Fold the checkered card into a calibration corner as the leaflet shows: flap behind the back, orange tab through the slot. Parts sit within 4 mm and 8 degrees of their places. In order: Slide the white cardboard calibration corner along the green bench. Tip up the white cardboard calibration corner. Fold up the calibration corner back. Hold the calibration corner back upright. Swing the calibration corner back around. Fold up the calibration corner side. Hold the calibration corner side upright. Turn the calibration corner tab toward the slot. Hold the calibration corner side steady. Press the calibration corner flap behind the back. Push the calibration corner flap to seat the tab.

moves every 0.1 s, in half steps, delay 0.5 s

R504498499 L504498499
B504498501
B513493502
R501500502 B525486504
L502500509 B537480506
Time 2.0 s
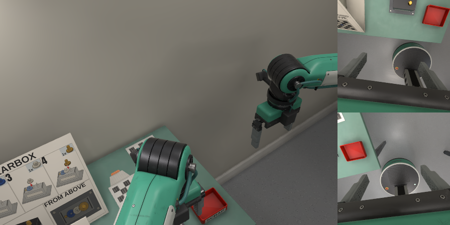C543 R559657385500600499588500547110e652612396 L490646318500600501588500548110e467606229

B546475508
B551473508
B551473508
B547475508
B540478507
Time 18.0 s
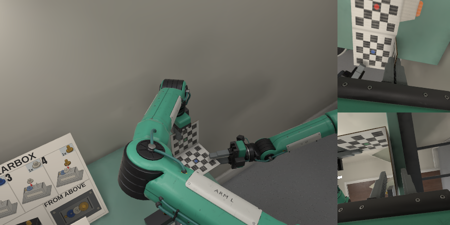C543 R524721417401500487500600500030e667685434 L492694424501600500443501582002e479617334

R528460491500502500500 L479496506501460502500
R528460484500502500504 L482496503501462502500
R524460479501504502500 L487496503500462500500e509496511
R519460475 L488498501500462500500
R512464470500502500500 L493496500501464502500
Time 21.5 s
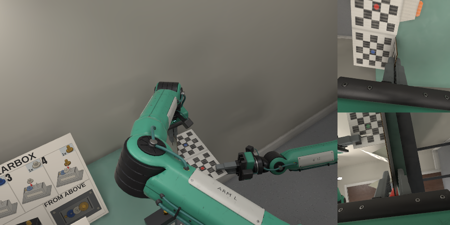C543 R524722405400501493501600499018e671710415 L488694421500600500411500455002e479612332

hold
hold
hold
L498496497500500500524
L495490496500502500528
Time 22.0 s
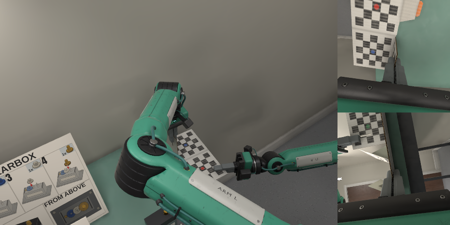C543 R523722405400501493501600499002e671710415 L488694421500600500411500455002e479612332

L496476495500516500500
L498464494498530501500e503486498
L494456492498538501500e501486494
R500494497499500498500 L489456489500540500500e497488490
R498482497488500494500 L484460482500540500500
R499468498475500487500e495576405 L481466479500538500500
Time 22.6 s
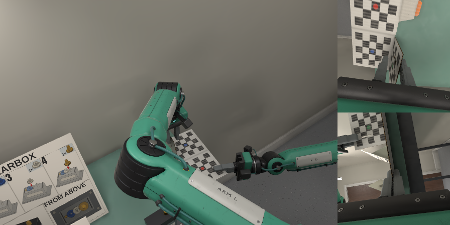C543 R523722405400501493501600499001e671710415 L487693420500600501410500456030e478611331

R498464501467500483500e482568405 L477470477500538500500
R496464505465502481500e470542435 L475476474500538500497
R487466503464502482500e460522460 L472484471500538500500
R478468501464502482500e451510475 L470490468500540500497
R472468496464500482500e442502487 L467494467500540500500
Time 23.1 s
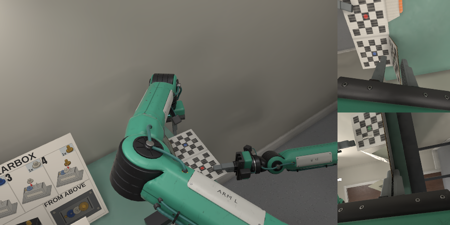C543 R523720404400504492504600493001e671718405 L484683418500600500401500490030e477608326

R468468494465500481500e438496495 L468498464500538500497
R465468497465500481500e434492500 L468504464498538501500
R463470498464500482500 L468506464498540501497
R463472501464500482500 L469510466499540498500
R463472501464500482500 L469510466500538500497
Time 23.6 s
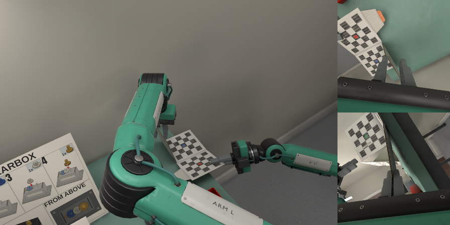C543 R519711405402517490520590461001e660725394 L477678410500600501403500525025e473608318

R461474502465500481500 L472512466500538500500
R461478505465500481500 L474510470500540500500
R462480506464500482500 L478512474500540500500
R462482506464500482500 L480510477500540500500
R463482508465500481500 L484510479500540500500
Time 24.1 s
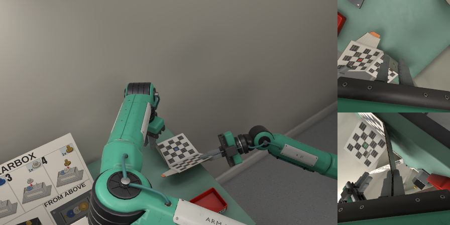C543 R509704405406528482533568435001e644721394 L467681401500600500418500558016e469612308

R467484513465502481500e444466505 L488506481500538500500
R473488518464502482500 L493504488500538500500
R480488520465500484500 L498500494498538501500e501500504
R489492516479500489500 L500500497500524503500
L502496499501510502500
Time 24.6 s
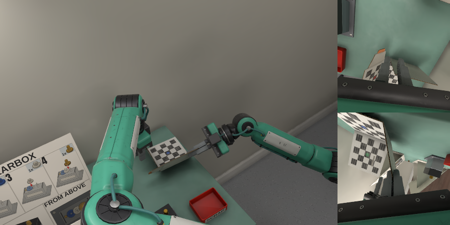C543 R498699406411536471542538417001e628713398 L460684394500600501445499583016e466615302

hold
hold
hold
hold
L503498500
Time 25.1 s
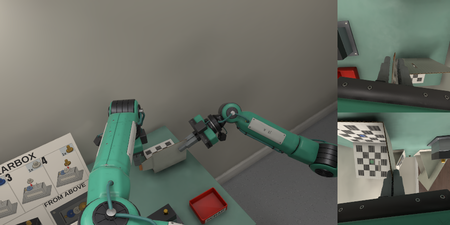C543 R492697410416539462545509411001e620707399 L459685392500600501471499596016e466616300

R504498502 L503498500
hold
L504498499
R504498499
hold
R503500500497500500500 L501506502
R501506504492500499500 L500522510
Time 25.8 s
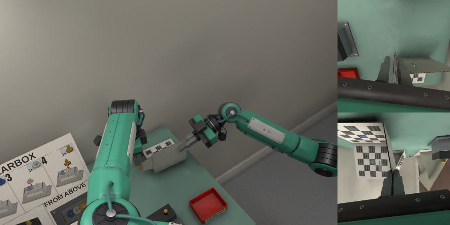C543 R492697410416539462545510411001e620707399 L458685392500600501471499596016e466616300

R499510508488500497500 L499538516
R499512511486500495500 L499552516
R499508508490500497500 L500556510
R502502503494500499500 L501550504
L502534503
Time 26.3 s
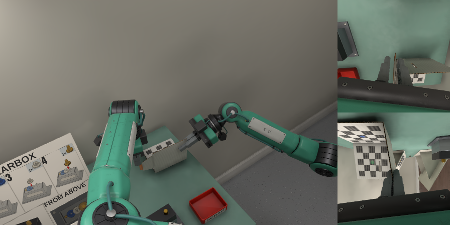C543 R492697410416538462545508411001e620707399 L458687393500600501471499596016e466617301

L503516500
hold
hold
L503498498500500500484
hold
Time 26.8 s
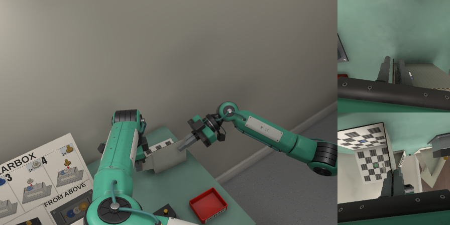C543 R492699412417537458545500411001e619706399 L458700396500600501471499596016e466623306

hold
R502498499
L503496500500506500500
L503496500500522500500
L502496503500536500500e503500510
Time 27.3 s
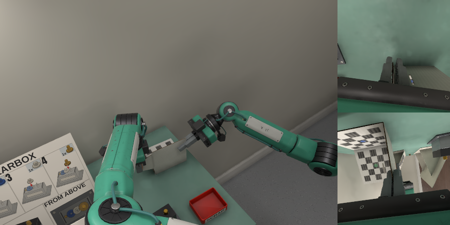C543 R492699412417537458545500411001e619706399 L458701396500600501471499596002e465623306

L504496502500540500500
L504496502500540500500
L504498502500540500500
L504498502500540500500
L504498502500538500500
L506496501500538500500
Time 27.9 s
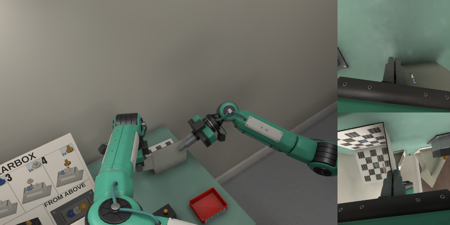C543 R492699412417537458545500411001e619706399 L458701396500600501488499599002e466623306

L506496501500540500500
L506496501500540500500
L504498502500540500500e503498510
L503498500500532500515
L503496498500516500500
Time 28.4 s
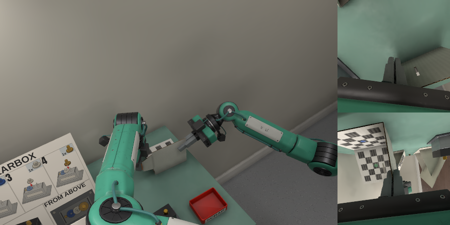C543 R492699412417537458545500411001e619706399 L458701397500600501524499597002e466624307

L503496498
hold
L500498500501492502500
L494498502501478502500
L490498503500466500500
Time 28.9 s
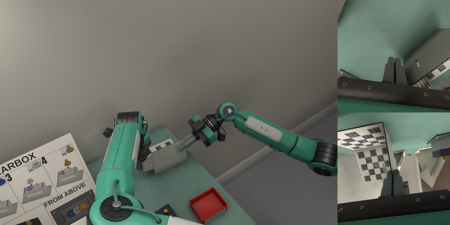C543 R492699412417537458545500411001e619706399 L458701397500600501554500584017e466624307

L488498501500460500500
L489498496500460500500
L491496492500460500500
L493496488500460500500
L495496486500460500500
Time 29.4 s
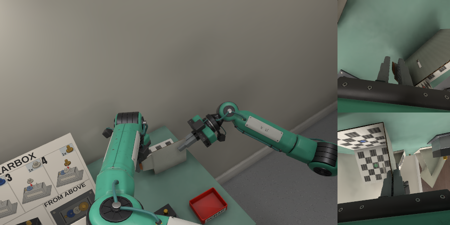C543 R492699412417537458545500411001e619706399 L457701398499600501545499589017e466624307

L499498486500460500500
L503498485501460502500
L506498485501460502500
L510496487500460500500e501490494
L510496490500468500500
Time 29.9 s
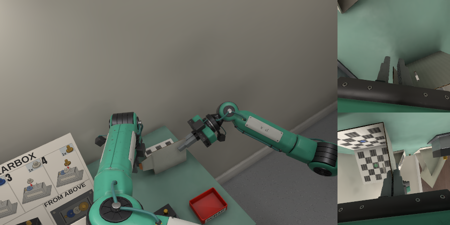C543 R492699412417537458545500411001e619706399 L454701396500600501510499600017e465624306

L508498494500484500500
hold
hold
hold
L511494501500486500500
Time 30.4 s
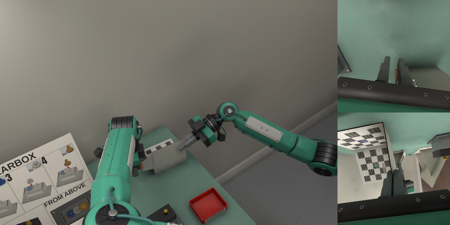C543 R492699412417537458545500411001e619706399 L455701393500600501474499596017e465622303

L519492505500474500500
L520494510500476500500
L515496513498484501500
L517496515
L519498511
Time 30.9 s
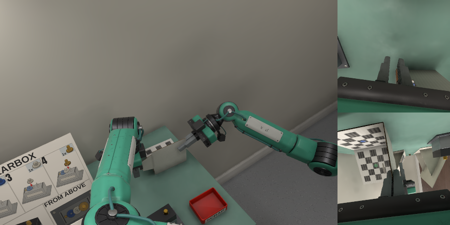C543 R492699412417537458545500411001e619706399 L456701392500600501469499595017e465622302

L514498505
hold
hold
L504496499502500499484
hold
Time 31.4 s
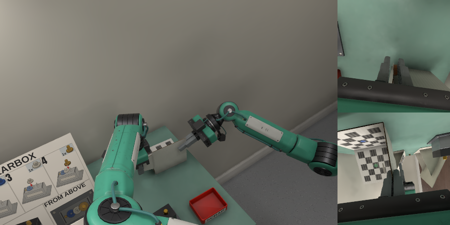C543 R492699413417537458545500411001e619706399 L459701395499600500454500589017e466621306

hold
hold
hold
hold
L503498500500502500534
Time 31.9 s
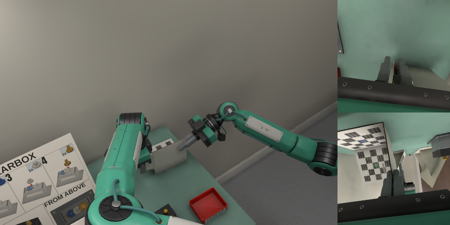C543 R492699413417537458545500411001e619706399 L460701395500600501454499589003e466621305

hold
hold
hold
L499496511
L492498532
L489498544498498501500
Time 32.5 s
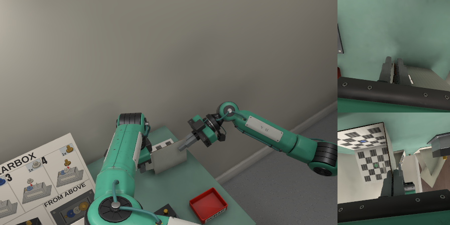C543 R492699412417537458545500411001e619706399 L460701396500600501455499589033e466622306

L492498542498496501500
L500498533501494502500
L508498530
L514498527501496502500
L517498525500496500500
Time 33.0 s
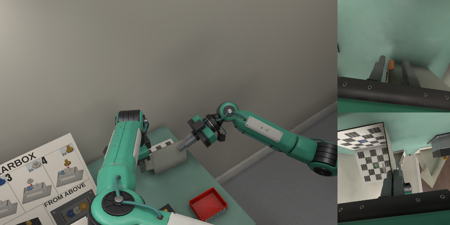C543 R492699412417537458545500411001e619706399 L458701401500600500454500589036e467622311

L513498517500496500500
L513496510
L512496506501498502500
L515496506501498502500
L512496506500498500500
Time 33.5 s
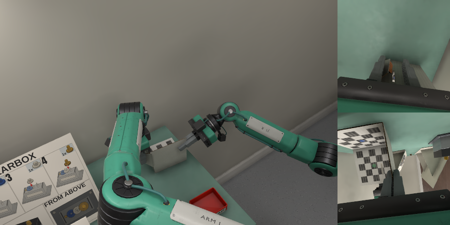C543 R492699413416536459544500410002e619706399 L459701408499600500451500587036e470623319

L508498504
hold
hold
R500498497500498500511 L499492496
R500498497500498500529 L492482493500498500510
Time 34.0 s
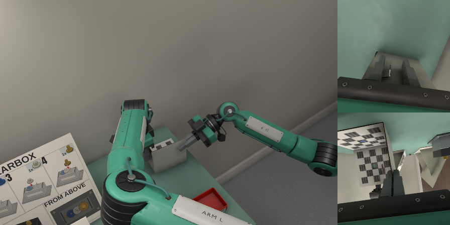C543 R492699413417536459544500410001e619706399 L462701411499600500450499586036e470623321

R504498499 L490464493e502486499
R514494505500500500520 L490446497500500500518e504476499
R537482515 L492424503e508468504
R561468526500500500516 L493408508500500500508
R579456537e545506529 L494402512
R587448541e547502532 L495404514
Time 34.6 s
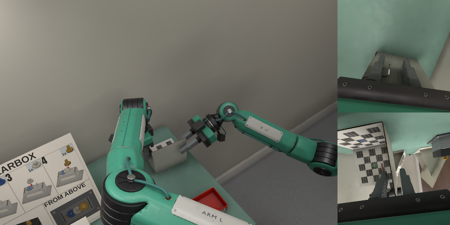C543 R492699412417537458545500411030e619706399 L460698410499600500449499586046e470622320

R579448537e542498531 L497418512
R566454530e534496527 L499436511
R538472516e518496517 L498464507
R515488506e503496508
Re497496502 L502498499
